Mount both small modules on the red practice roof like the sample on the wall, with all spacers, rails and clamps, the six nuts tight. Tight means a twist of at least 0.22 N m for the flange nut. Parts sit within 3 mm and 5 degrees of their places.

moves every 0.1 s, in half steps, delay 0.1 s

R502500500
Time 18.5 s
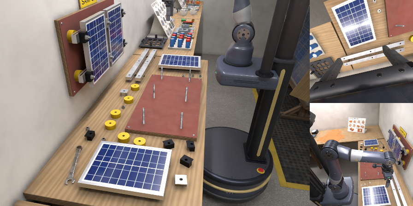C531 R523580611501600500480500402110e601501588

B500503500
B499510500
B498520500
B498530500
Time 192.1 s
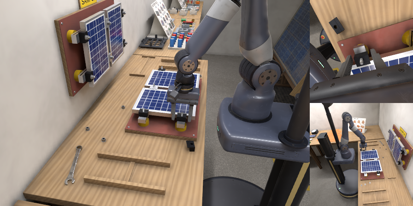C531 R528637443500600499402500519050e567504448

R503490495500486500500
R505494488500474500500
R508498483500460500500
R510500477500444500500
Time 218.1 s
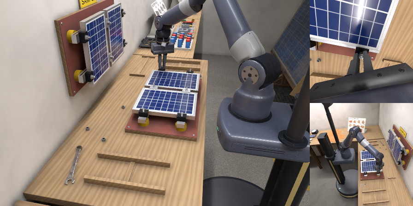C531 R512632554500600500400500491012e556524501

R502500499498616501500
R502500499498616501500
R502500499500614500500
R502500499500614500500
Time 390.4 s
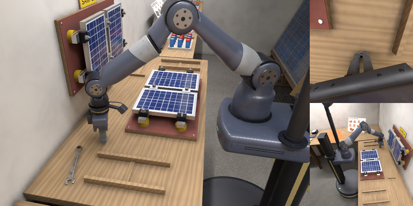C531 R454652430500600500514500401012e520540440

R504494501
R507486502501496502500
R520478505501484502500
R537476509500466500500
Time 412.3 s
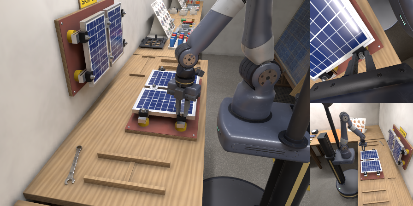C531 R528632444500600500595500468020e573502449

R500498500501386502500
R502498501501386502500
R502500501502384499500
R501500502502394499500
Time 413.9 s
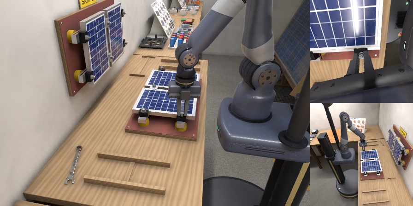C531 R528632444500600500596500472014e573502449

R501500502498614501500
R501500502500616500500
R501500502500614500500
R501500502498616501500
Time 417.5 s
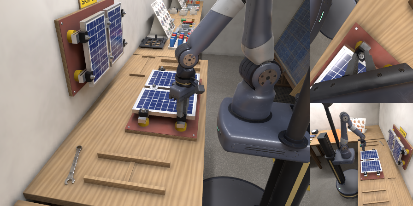C531 R528632444500600500449500414020e573502449

R501500502500388500500
R501500502500386500500
R501500502500388500500
R501500502502388501500
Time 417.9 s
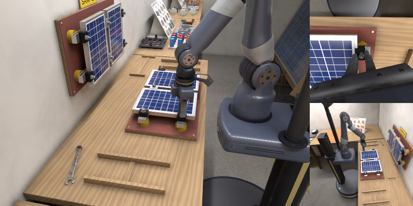C531 R528632444500600500531500405020e572502449

R501500502502388501500
R502498499500388500500
R500498500500388500500
R501500502500386500500
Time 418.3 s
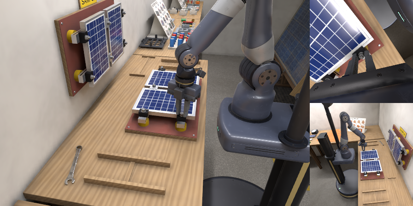C531 R528632444500600500592500461020e573502449

R501500502502386499500
R501500502502394499500
R502500499500434500500
hold
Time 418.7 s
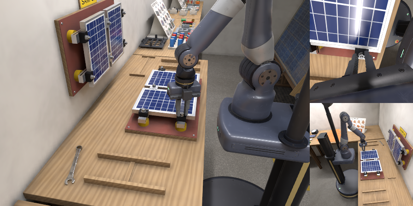C531 R528632444500600500595500530020e572502449

hold
R501498502500500500500
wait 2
R500500500500502500480
R500500500500512500500
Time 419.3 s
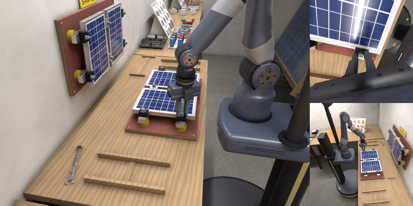C531 R528632444500600500595500531015e573502449

R501500502500552500500
R501500502498594501500
R501500502498614501500
R501500502500620500500
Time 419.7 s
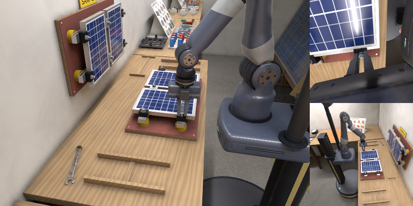C531 R528632444500600500596500473014e573502449

R500500500500620500500
R500500500500616500500
R501500502498618501500
R501500502498618501500
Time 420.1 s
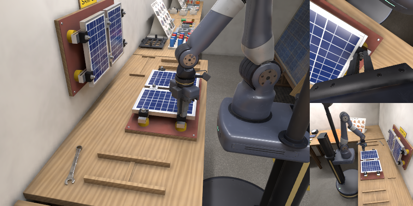C531 R528632444500600500538500408014e573502449

R501500502500616500500
R501500502500618500500
R501500502498618501500
R501500502498618501500
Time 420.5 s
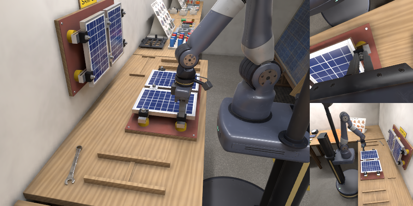C531 R528632444500600500452500412014e573502449

R501500502498616501500
R501500502498618501500
R501500502500616500500
R501500502500618500500
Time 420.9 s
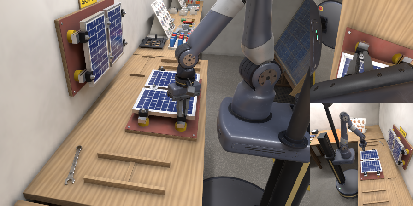C531 R528632444500600500402500480014e572502449

R501500502500618500500
R501500502500614500500
R501500502498602501500
R501500502498582501500
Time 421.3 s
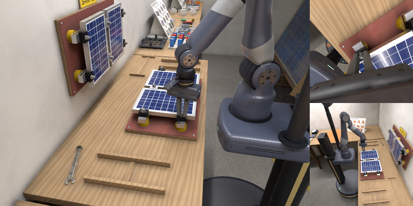C531 R528632444500600500419500559014e572502449

R501500502500566500500
R501500502500546500500
R501500502500524500500
hold
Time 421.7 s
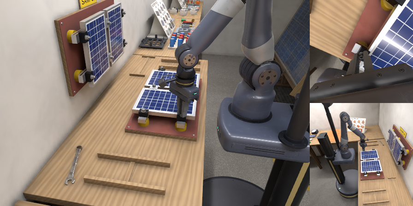C531 R528632444500600500446500584014e572502449

hold
R501500502500498500510
R501500502500488500506
R501500502500450500500
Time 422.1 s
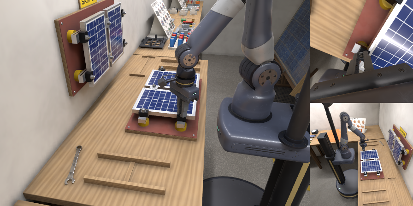C531 R528633444500600500443500582023e572502449

R501500502500412500500
R501500502500394500500
R500498500500390500500
R500498500500390500500
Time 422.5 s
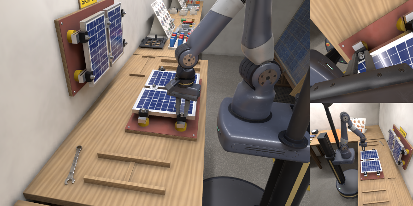C531 R528633444500600500403500523020e572502449

R502500501500390500500
R502500501500392500500
R501500502501392502500
R500498500501388502500
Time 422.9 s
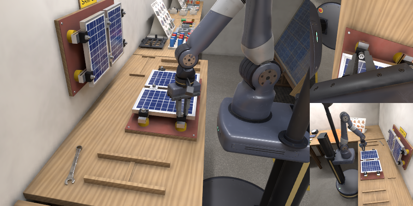C531 R528633444500600500417500444020e572502449

R500498500502398499500
R501500502502436499500
R501500502500476500500
hold
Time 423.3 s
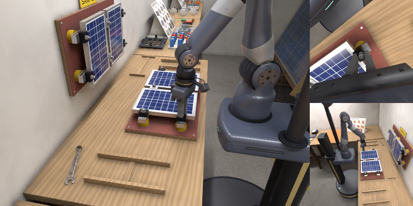C531 R528633444500600500454500411020e572502449

hold
R500500500500504500480
R500500500500508500500
R502500501500522500500
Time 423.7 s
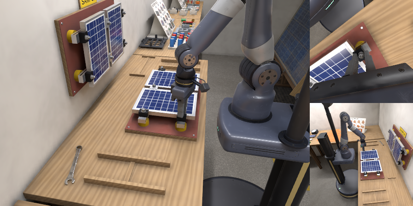C531 R528633444500600500452500412014e572502449

R502500501500534500500
R502500501500542500500
R502500501500542500500
R501500502498530501500
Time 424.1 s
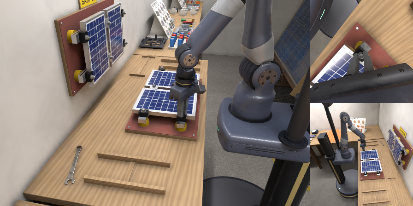C531 R528633444500600500428500431014e572502449

R501500502500520500500
R501500502500516500500
R501500502500516500500
R501500502500514500500
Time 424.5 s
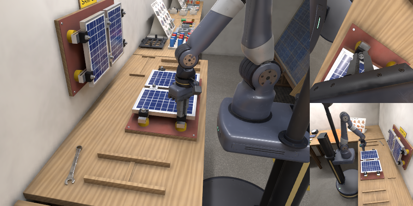C531 R528633444500600500421500439014e572502449

R501500502500516500500
R500500500500526500500
R500500500500536500500
R500500500498542501500
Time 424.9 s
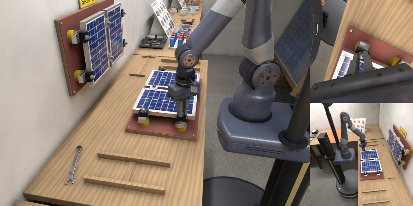C531 R528633444500600501410500456013e572502449

R501500502498542501500
R501500502500542500500
R500500500500542500500
R500500500500542500500
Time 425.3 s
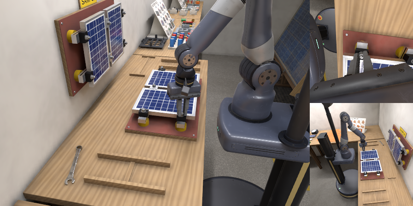C531 R528633444500600500401500485012e572502449

R500500500500542500500
R501500502500484500500
hold
hold
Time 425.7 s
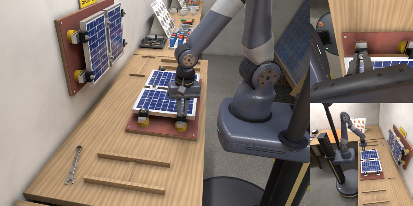C531 R528633444500600500401500487012e572502449

hold
hold
R500500500500498500528
hold
hold
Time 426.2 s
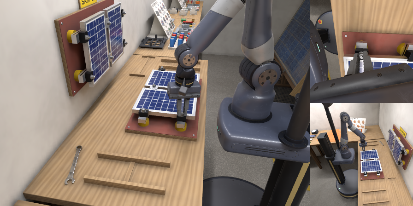C531 R528633444500600500401500486021e572502449

hold
hold
hold
R501492502
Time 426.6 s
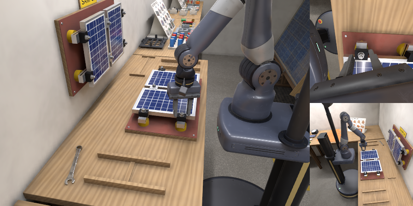C531 R528633444500600500401500486040e572502449

R503482503
R504472514500504500500
R505468528500510500500
R511468551500518500500
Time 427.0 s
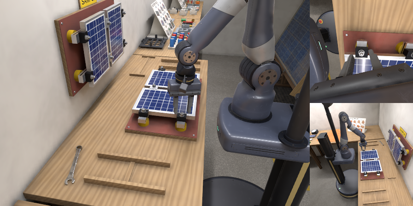C531 R528628446500600500401500488040e578501451

R516470578500526500500
R520468598500532500500
R522466606500536500500
R526464613502540499500
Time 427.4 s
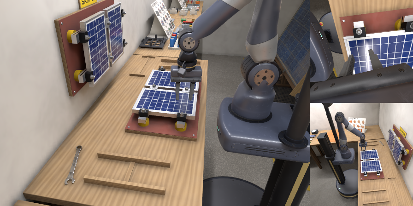C531 R532621463500600499400500509040e588499454

R527464613502540499500
R532464614502540499500
R536462615502540499500
R542462611502540499500
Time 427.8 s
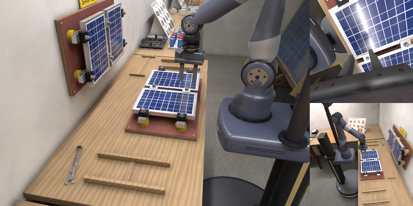C531 R538613487500600499408500538040e593499454

R542464607502538499500
R541468601502536499500
R538470589501532498500
R530476569501526498500
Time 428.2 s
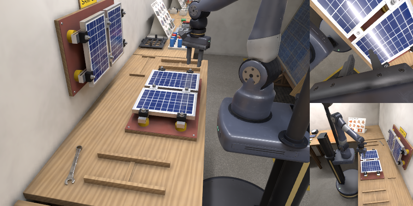C531 R547606509499600499422500562040e592499456

R518486545502516499500
R510494524502508499500
R504498509
hold
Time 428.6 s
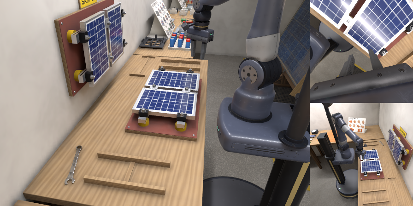C531 R551603517500600500429500570040e591499458

hold
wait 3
R498498499
hold
hold
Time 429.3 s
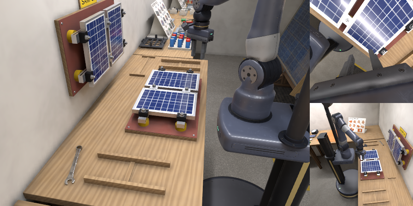C531 R551603517500600500429500570040e591499458

hold
hold
hold
hold
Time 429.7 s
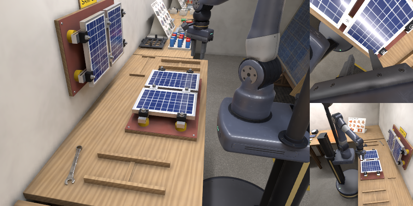C531 R551603517500600500429500570040e591499458

hold
hold
hold
hold
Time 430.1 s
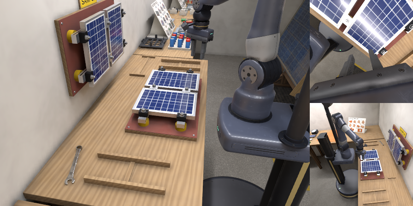C531 R551603517500600500429500570040e591499458

done
